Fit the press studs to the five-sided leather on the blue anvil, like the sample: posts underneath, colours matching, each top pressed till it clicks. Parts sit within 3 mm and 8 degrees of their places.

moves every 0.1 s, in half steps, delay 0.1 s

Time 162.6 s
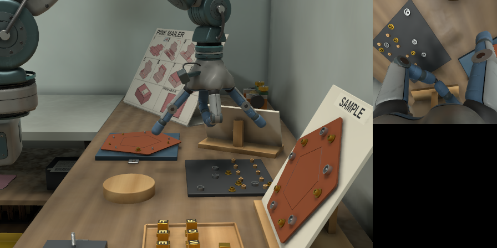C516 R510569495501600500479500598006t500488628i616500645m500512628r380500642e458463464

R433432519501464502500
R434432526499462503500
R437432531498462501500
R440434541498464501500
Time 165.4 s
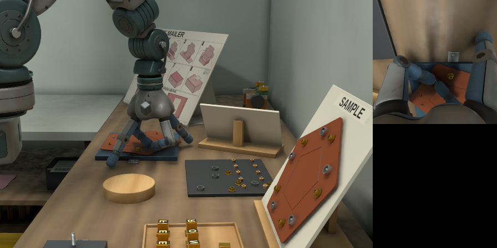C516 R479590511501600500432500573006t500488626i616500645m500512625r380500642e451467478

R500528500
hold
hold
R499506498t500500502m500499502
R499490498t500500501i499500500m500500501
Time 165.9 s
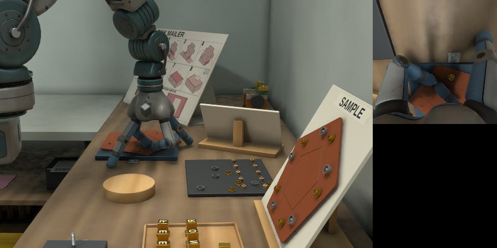C516 R479590511501600500432500573006t500488624i617500644m500513624r380500642e451467478

R500478500t500500499i501500500m500500499
R500466500
R500450500t500498500i503500498m500501500r499500499
R500434500t500497502i504500496m500502502r497500497
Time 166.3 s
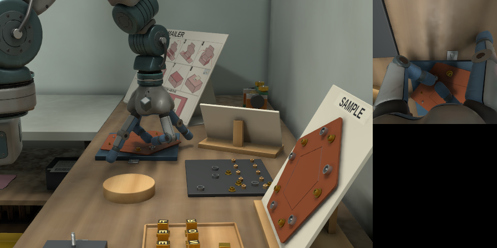C516 R479585511501600500432500573006t500488624i618500644m500513624r380500642e448463475

R500416500t500497503i505500496m500502503
R499402498i505500496m500502503r497500497
R502396499
R504398495t500499501i502500498
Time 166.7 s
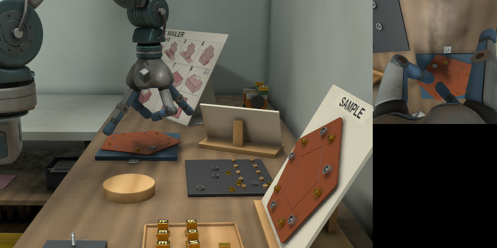C516 R479566511501600500432500573011t500485627i622500640m500515626r377500639e441455466

R516402488
R530414476i501500499
R553452459499506503500e506506474
R570494445499512503500e523512484
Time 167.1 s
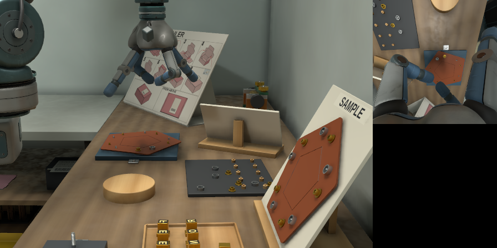C516 R482548508501600500432500573012t500484627i624500639m500515627r376500639e438451460

R574532440498516501500e536518495
R571554446499520498500
R565564448499522498500
R563566448500522500500
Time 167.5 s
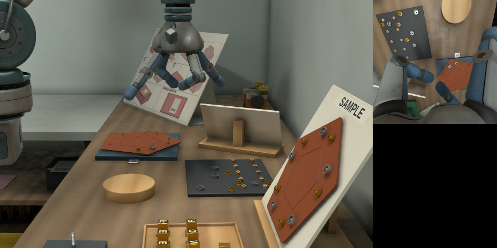C516 R498554495500600500442500581012t500484627i624500638m500515627r376500638e447457458

R564568450500522500500
R564568450501524497500
R559570450501524497500
R556572452499522498500
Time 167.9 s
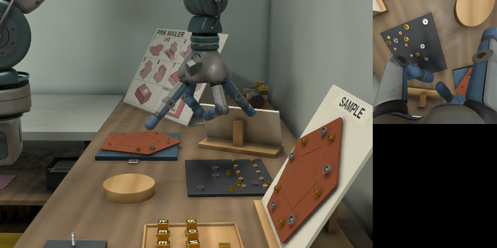C516 R511569485499600500456500590012t500484627i624500638m500515627r376500638e459464458

R548566464499522498500
R535556473499522498500
R519540485501518497500
R508526493501514497500
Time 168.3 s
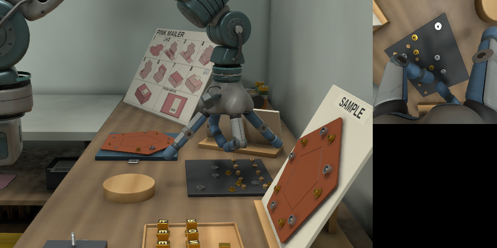C516 R520582477499600500471500596012t500484627i624500638m500515627r376500638e468472458

R502512499
R500504500
hold
hold
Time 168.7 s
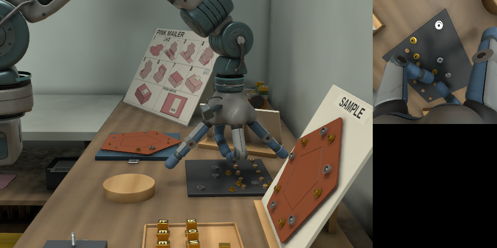C516 R521584477500600500475500597012t500484627i624500638m500515627r376500638e469472458

R500512500
R500524500
R502530499
R502528499
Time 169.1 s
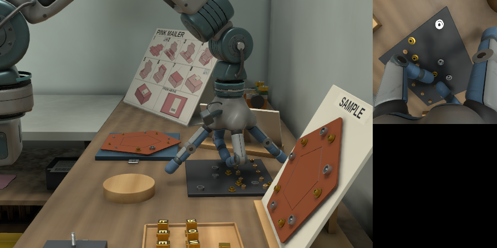C516 R521588477500600500475500597012t500484627i624500638m500515627r376500638e470475459

R500522500e503518498
R500514500e502510499
Re503504501
hold
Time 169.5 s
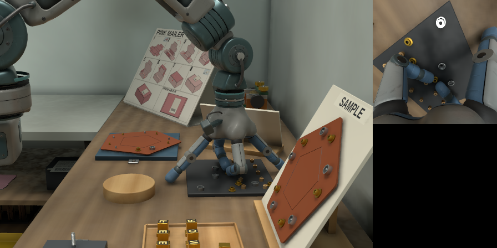C516 R521592476500600500475500597012t500484627i624500638m500515627r376500638e471477459

hold
hold
Rt500505500m500495500
hold
Rt500505500
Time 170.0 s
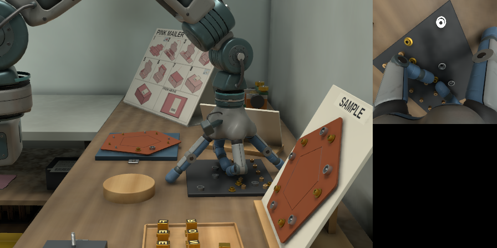C516 R521592477500600500475500597006t500488628i624500638m500512627r376500638e471477459

Rt500505500m500495500
Rt500505500m500495500
Rt500500499m500499499
Rt500500498i498500502r502500501
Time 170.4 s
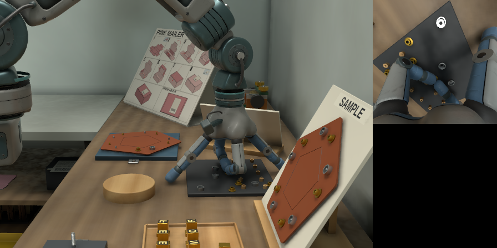C516 R521591477500600500475500597001t500490629i624500638m500510629r376500638e471477459

Ri497500503r503500502
Rr504500503
Ri497500502r504500504
hold
R500494500i497500502r504500503
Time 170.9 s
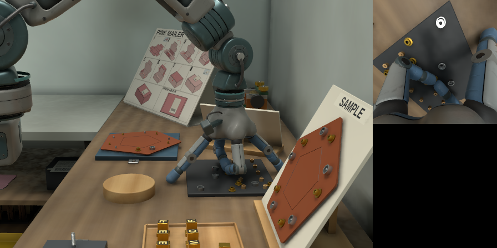C516 R521592477500600500475500597002t500490627i622500640m500510627r380500641e471477459

R500482500i494500505r502500502
R492468502500498500500i497500503
R479452507500490500500i497500503r502500501
R454450517500482500500r501500500
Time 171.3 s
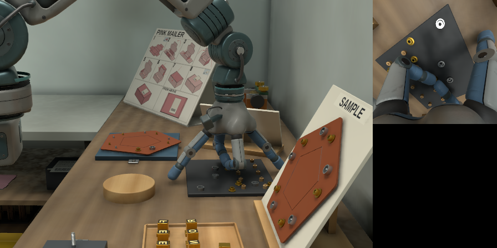C516 R520587477500600500474500597002t500490627i618500644m500510627r382500643e468472458

R427458525498474501500
R410472532498470501500i501500499r501500501
R403486536501468502500
R403494536501468502500
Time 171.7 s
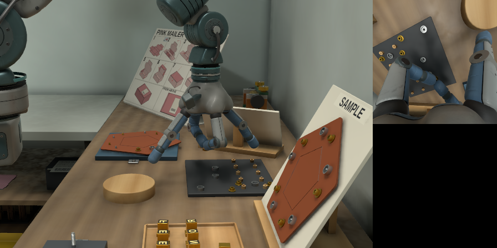C516 R504579483501600500456501590002t500490627i617500644m500510627r383500644e456463459

R403498539499470503500i499500501
R408500549498470501500m500499499e455486518
R417500561500468500500
R441500575501468502500i501500499
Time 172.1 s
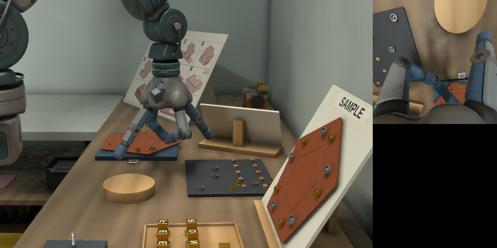C516 R484578492501600499436501577002t500490627i617500645m500510627r384500645e446459462

R473500591499468503500i503500498
R508502599499468503500
R533506596501470502500i500500499
R542514582502470499500t500500501i500500499
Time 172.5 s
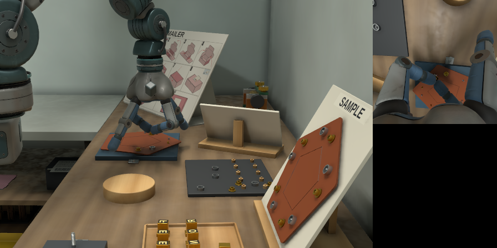C516 R480579511500600499420500560002t500490627i619500643m500510627r384500645e449462475

R536524564502470499500i499500500
R524528542500472500500i498500502
R513526518500478500500t500501499i499500501m500499500
R505518504502486499500i498500502
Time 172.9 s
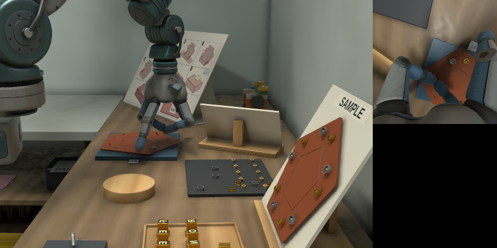C516 R487583523499600499410500544002t500490628i618500643m500510626r384500645e454467483

R501508502
hold
Rm500499499
hold
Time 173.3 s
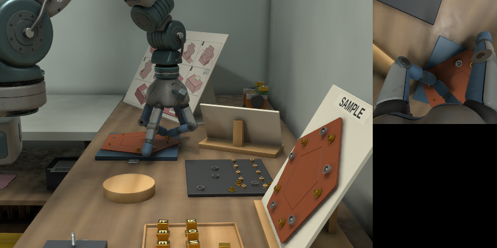C516 R487585524500600500407500538001t500490628i616500645m500510627r384500645e455469484

R499504498
R501510497
R501516497
R502516499
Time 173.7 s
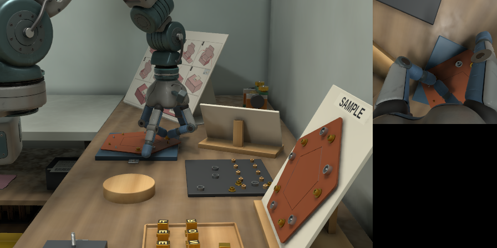C516 R487587523500600500408500538001t500490628i616500645m500510627r384500645e456470485

R500516500499498498500
R498518501
R498522501500500500500
R497528499
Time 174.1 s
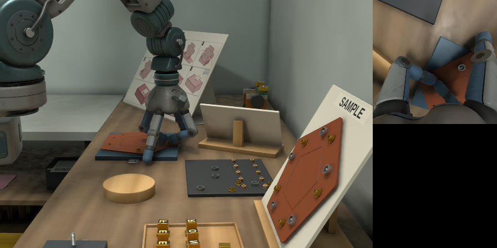C516 R488590523501600500407501537002t500490626i616500645m500510626r384500645e457471486

R497530499e506520506
Re502520503
R497526499
hold
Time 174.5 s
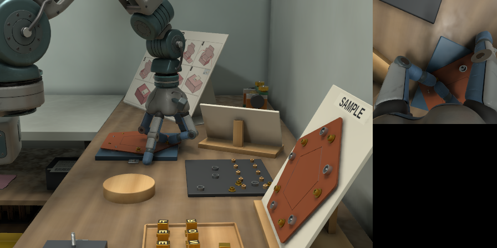C516 R488590523501600500407501538002t500490624i616500645m500511624r384500645e457472486

hold
R497506499t500500502m500499502
R497490499t500499500m500499500
R497478499t500498499m500502499
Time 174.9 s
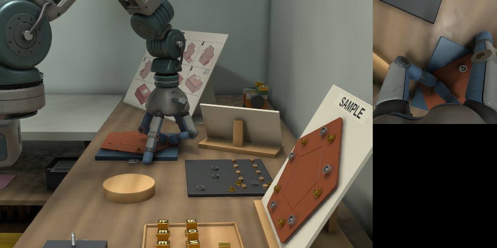C516 R488590523501600500407501538002t500490624i616500645m500511624r384500645e456472485

R497468495
R495458480500502500500t500497501i503500498m500503501r497500498
R489456460500506500500t500497503i505500496m500503503r494500495
R481464433500510500500t500497503i506500495r494500494
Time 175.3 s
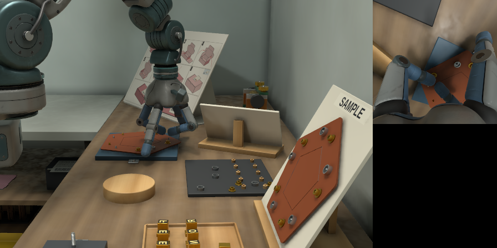C516 R487583521500600500408500539007t500487624i617500644m500513624r383500644e452466479

R473476412500512500500i505500496m500502502r495500495
R473488400500512500500t500498501m500502501
R481496398499512503500t500499501i502500498m500501501r498500498
R507500402499512503500m500501501
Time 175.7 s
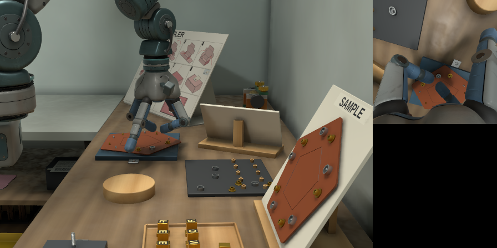C516 R481578502501600500411501546012t500485627i623500639m500515626r377500639e446460465

R538502412498512501500i501500499r499500499
R568502434498514501500
R590502461498514501500
R603504479500512500500
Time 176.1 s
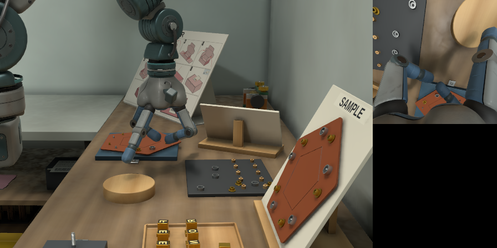C516 R491578486500600500416500555013t500484627i624500639m500516627r376500638e451461459

R603508488499512498500
R587514492499512498500
R566520495499512498500e542534506
R537522497499510498500e527530503
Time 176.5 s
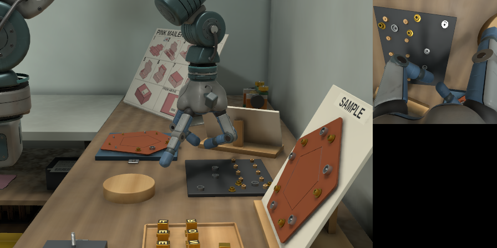C516 R509580483500600500421500561013t500484627i624500639m500516627r376500638e461467460

R516522500501508497500
R504514503
hold
hold
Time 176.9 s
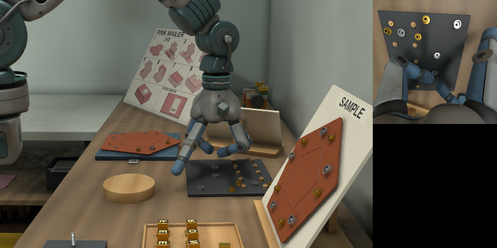C516 R514584483500600500424500565013t500484627i624500639m500516627r376500638e465471460

hold
hold
R500512500
R500524500
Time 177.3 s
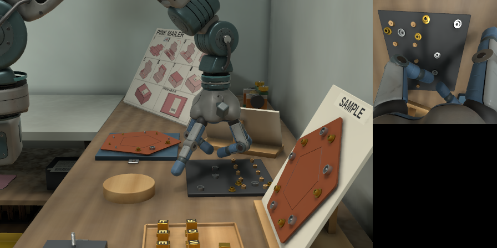C516 R514584483501600500424501565013t500484627i624500639m500516627r376500638e465471460

R500530500
R500530500
R500522500500502500500
R500514500
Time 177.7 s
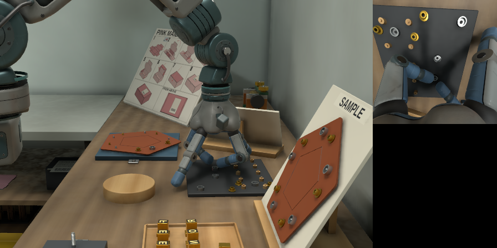C516 R514590483500600500424500565013t500484627i624500639m500516627r376500638e467474461

R500506500500500500500
hold
hold
Rt500505500m500495500
hold
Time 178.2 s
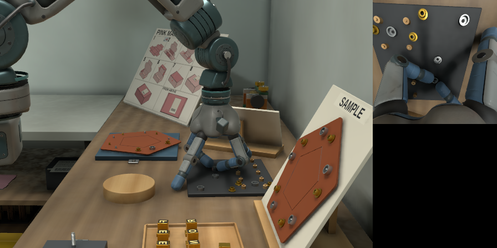C516 R514592483500600500425500566011t500485627i624500639m500515627r376500638e468475462

Rt500505500
Rt500501500m500500501
Rt500500499i499500501m500499499r502500502
Ri498500502m500499498r504500504
Ri497500503
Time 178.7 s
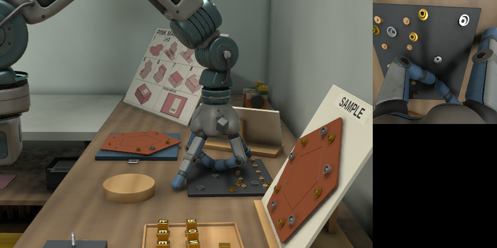C516 R514592483500600500425500566006t500488628i624500639m500513628r376500638e468475462

Rt500501499
hold
R500498500
R500488500
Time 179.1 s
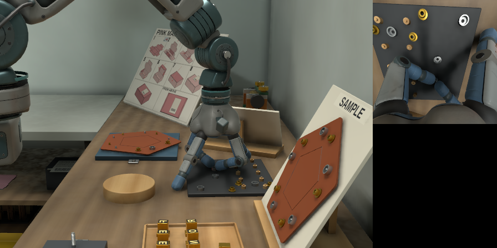C516 R514592483500600500425500566006t500488627i622500640m500513627r379500641e468475462

R497474499
R488456500500498500500
R475444500500496500500
R444450499500494500500t500501500i499500501
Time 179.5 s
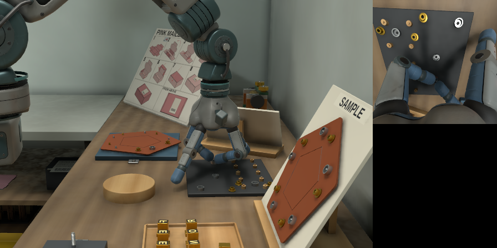C516 R513586483500600500424500565006t500488627i621500641m500513627r380500642e465472461

R416466502500492500500
R401482512501492502500
R401494528499490503500
R409500547499490503500
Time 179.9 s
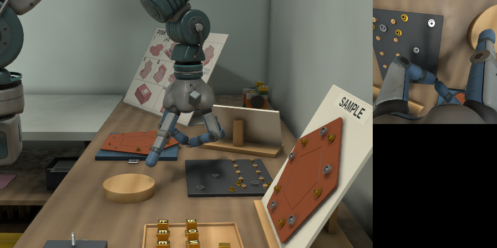C516 R498578484501600500421501561006t500488628i620500642m500513627r380500642e453462458

R416502563499492503500
R425500575500492500500e469494534
R430500579500490500500e472500536
R434500583501490502500
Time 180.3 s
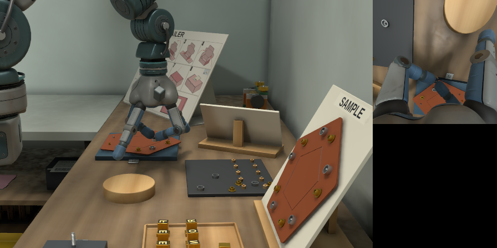C516 R478578498501600500417501555006t500488628i620500642m500513627r380500642e443459466

R439500587501490502500
R440502589501492502500
R439502587501492502500
R441506586500490500500
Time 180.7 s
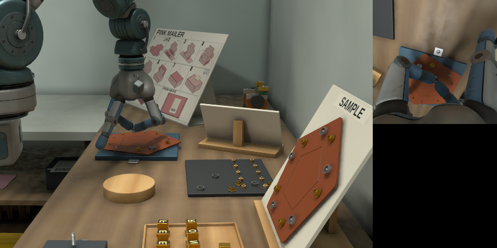C516 R465579516500600500413500550006t500488628i620500642m500513627r380500642e440459477

R444512584500490500500
R452518573500492500500
R462524556501492502500
R478524531503492501500e496522530
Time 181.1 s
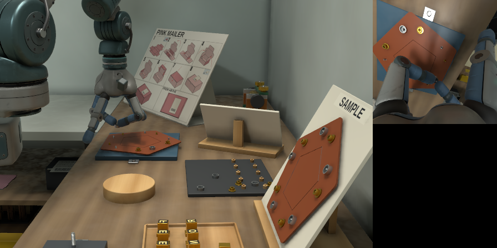C516 R454582533500600499410501544006t500488628i620500642m500513627r380500642e438463489

R492522511502494499500e497518511
R500512500e499508503
hold
hold
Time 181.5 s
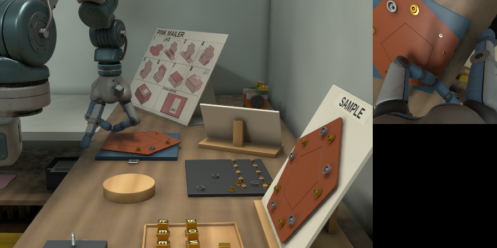C516 R452585536500600500409501541006t500488628i620500642m500513627r380500642e438465491

R499500498
R500502500
R500508500
R500514500
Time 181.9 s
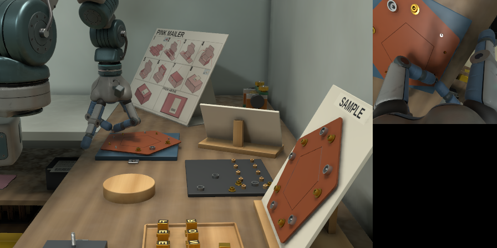C516 R452585536500600500409500541006t500488628i620500642m500513627r380500642e438465491

R500516500
R500516500
R500518500
R502520499
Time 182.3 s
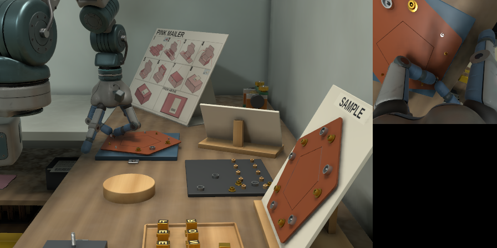C516 R452589536500600500409500541006t500488628i620500642m500513627r380500642e439467493

R501524497
R499530498m500498501
R499528498498500501500
R499526498
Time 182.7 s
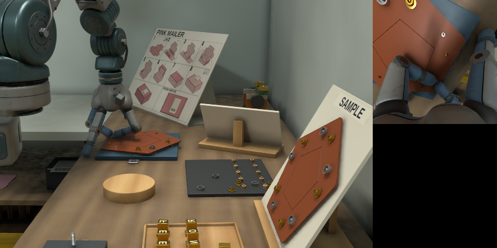C516 R452590536501600501409500541006t500489624i620500642m500514624r380500642e439468494

hold
hold
R499506498t500500502m500499502
R499490498t500500501m500500501
R501478497t500500499m500500499
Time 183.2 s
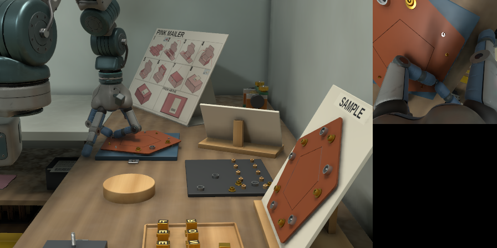C516 R452590536500600500409500541006t500488625i620500642m500513625r380500642e439467494

R503468494
R513460479500504500500t500498500i501500499m500501500r499500499
R528458459500508500500t500497502i503500498m500501502r497500498
R543466434500512500500t500496503i503500497m500502503r497500497
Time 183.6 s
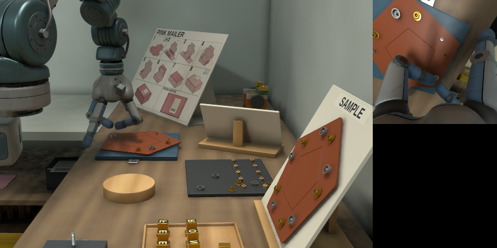C516 R455582531500600500410500543008t500487625i620500641m500514624r379500641e439462486

R556478416500514500500i503500497r497500497
R561488408500516500500
R563494407500516500500t500499501m500501501
R563498409500516500500i501500499
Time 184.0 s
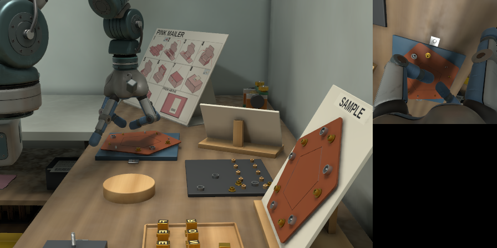C516 R467578513500600501415500553012t500484627i623500639m500515627r376500639e441458473

R563500407500516500500
R563500407500516500500e512504440
R561500408499516498500
R561500408501516497500
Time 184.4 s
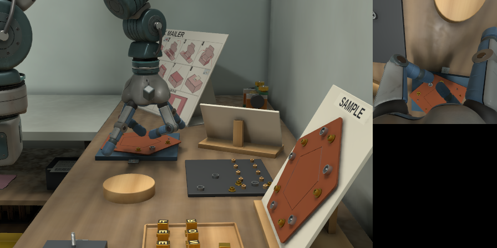C516 R480578493500600501422500563013t500484627i624500638m500516627r376500639e444459461

R563500409501516497500
R563500409500516500500
R561502408500516500500
R561506408499518498500
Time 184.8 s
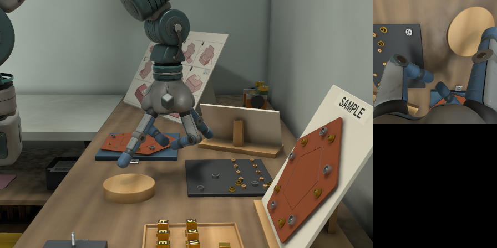C516 R493579474501600502430499571013t500484627i624500638m500516627r376500638e449460451

R560510411501518497500
R552516425501516497500
R541522442499514498500
R523524467499512498500
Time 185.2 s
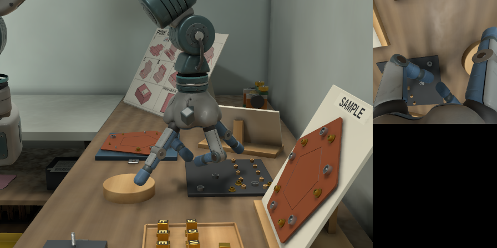C516 R504582457502600502439500579013t500484627i624500638m500516627r376500638e455464444

R510522485499510498500
hold
R500504500500502500500
hold
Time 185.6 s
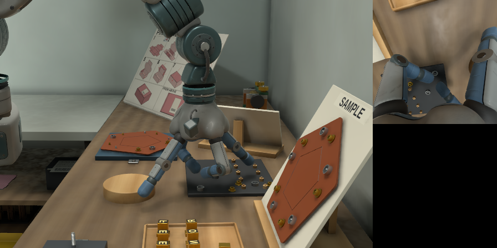C516 R506585455502600502443500582013t500484627i624500638m500516627r376500638e457466443

hold
R501512502
R500524500
R500530500
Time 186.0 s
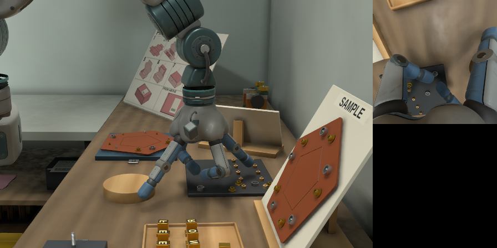C516 R506586455502600502443500582013t500484627i624500638m500516627r376500638e458466443

R500530500e509522500
R500522500e503516498
R499512498e504508500
R500508500i501500499r499500499
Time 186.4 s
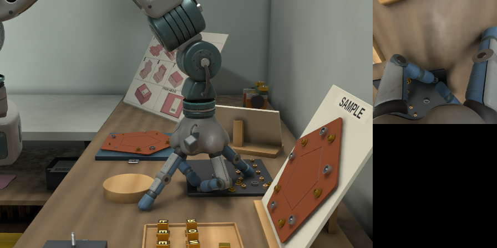C516 R506592455502600502443500582013t500484627i625500638m500516627r375500637e460470444

Ri501500499r499500499
hold
hold
Rt500505500i498500502m500495500r502500502
hold
